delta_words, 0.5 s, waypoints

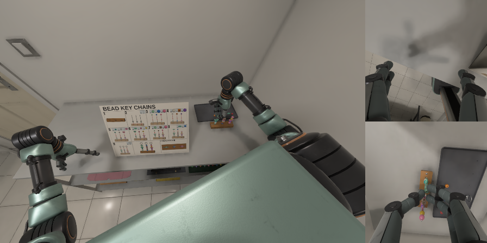R 217 565 454, 1 100 0, -24 0 97, 1, tips 0 -10 146, 12 10 147, -12 6 146. L -512 610 198, 0 100 0, 90 0 44, 126, tips 0 75 145, 12 -74 147, -12 -74 147. Base. Camera 1486, 0 81 58, 100 0 0

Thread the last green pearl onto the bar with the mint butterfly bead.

R down 6 near 1 close 1t500502499i500497499m500499500 L right 0 tipaway 0 B501500500
